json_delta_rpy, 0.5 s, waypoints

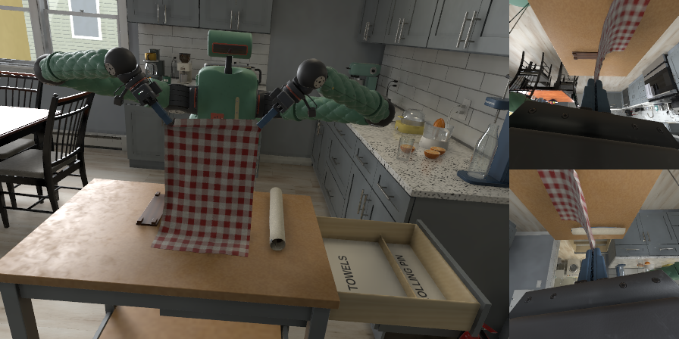R 730 -190 1199, 7 64 -77, -99 -6 -14, 2. L 760 101 1211, -6 -64 -77, 96 -25 14, 2. Base. Camera 1784 -22 1473, -92 10 -37, 8 99 8

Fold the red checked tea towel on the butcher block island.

{"right": {"position": {"x": -92.7, "y": 8.6, "z": -76.4}, "rotation": {"roll": 0.0, "pitch": 0.2, "yaw": 0.2}, "grip": 0.00}, "left": {"position": {"x": -92.5, "y": 10.7, "z": -76.3}, "rotation": {"roll": 0.1, "pitch": 0.3, "yaw": -0.2}, "grip": 0.00}}
